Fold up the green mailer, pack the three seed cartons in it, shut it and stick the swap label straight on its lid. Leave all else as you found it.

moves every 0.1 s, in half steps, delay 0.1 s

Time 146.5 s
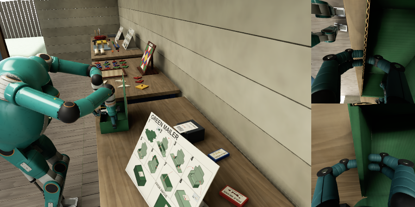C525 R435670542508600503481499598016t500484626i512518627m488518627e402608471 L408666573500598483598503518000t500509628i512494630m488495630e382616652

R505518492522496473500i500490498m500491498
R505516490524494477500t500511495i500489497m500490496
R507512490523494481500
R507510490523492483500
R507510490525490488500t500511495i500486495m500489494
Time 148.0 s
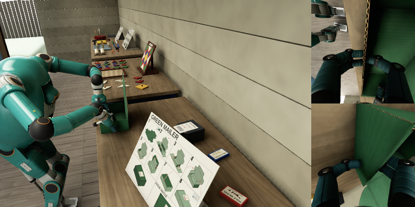C525 R436670542528578556463455581016t500487623i512522631m488519632e384613444 L408666573500598483598503518000t500509628i512494630m488495630e382616652

R502508504459514521500t500499500i500501500m500501500
R500512506444516528500t500498500i500502500m500502500
R498514506436514530500m500502501
R498508504434512526500
R498506502435508520500e556472622
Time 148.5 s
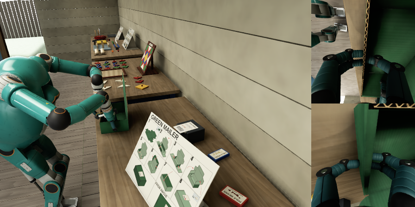C525 R435672542518595525477480595020t500485624i512523631m488521631e397609462 L408666573500599483598503518000t500509628i512494630m488495630e382616652

R498506502439504512500t500502500m500499500
R498504502447502507500t500496506i500495500m500498499
R498502498466502504500i500498500m500498499
Rt500504500i500495498m500493497
R501504492t500513493i500491496m500489495
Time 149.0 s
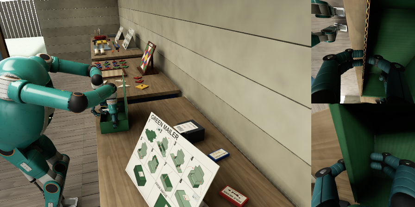C525 R435672542506596473482528594026t500480628i512523631m488524632e407604488 L408666573500598483598503518000t500509628i512494630m488495630e382616652

R501502488500500502500t500518489i500487494m500485493
R501500488506500502500
R501498490514500503500
R500496494524500506500t500511493i500489496m500488496
R500496498530500506500t500509495m500491498
